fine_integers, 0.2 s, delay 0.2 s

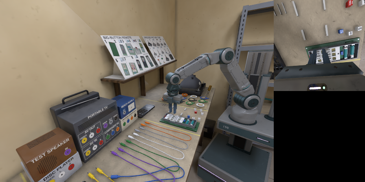R 516 -301 54, 0 1 -100, -14 99 1, 19. Base. Camera 1153 122 479, -60 -73 -33, -75 66 -9
51557,-30060,5356,2164,-31331,-96,1864,0,0,0

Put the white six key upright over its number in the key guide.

42564,-26980,5688,-6275,-30783,-2,2165,18,0,4
